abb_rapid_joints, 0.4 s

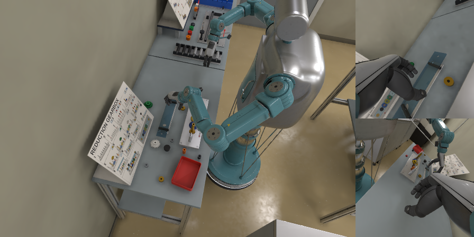R joints 57 69 -71 121 92 -52 -37, 351 -210 138, 0 0 -100, 18 98 0, 34, tips 15 22 124, 21 72 126, 4 71 125. L joints 59 42 -79 107 36 -59 50, 482 132 90, 0 -1 -100, -93 37 0, 50, tips 15 -14 125, 22 -80 125, 4 -79 125. Torso joints 408. Base. Camera 329 953 1180, 9 -56 -82, -97 -23 5
T_ROB_R: MoveAbsJ [56.6,69.1,-71.0,121.4,92.1,-51.7,-37.1], vmax, fine, tool0;
T_ROB_R: g_MoveTo 34.4;
T_ROB_R: Set_thumb [15.2,21.8,124.4];
T_ROB_R: Set_index [20.8,71.6,125.7];
T_ROB_R: Set_middle [3.5,70.8,124.9];
T_ROB_L: MoveAbsJ [59.5,42.5,-78.5,107.4,35.7,-59.0,50.5], vmax, fine, tool0;
T_ROB_L: g_MoveTo 50.0;
T_ROB_L: Set_thumb [15.3,-14.3,124.5];
T_ROB_L: Set_index [21.5,-79.5,125.0];
T_ROB_L: Set_middle [4.2,-79.0,125.3];
Set_torso [408.1];
Set_base [0.0,0.0,0.0];

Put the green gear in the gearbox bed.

T_ROB_R: MoveAbsJ [56.5,69.1,-71.0,121.4,92.2,-51.6,-37.2], vmax, fine, tool0;
T_ROB_R: Set_thumb [15.2,22.0,124.4];
T_ROB_R: Set_index [20.8,71.8,125.7];
T_ROB_L: MoveAbsJ [63.9,28.7,-79.6,78.3,43.2,-49.1,39.0], vmax, fine, tool0;
T_ROB_L: g_MoveTo 50.7;
T_ROB_L: Set_thumb [15.5,-14.2,124.5];
T_ROB_L: Set_index [21.5,-79.8,125.5];
T_ROB_L: Set_middle [4.2,-79.1,125.2];
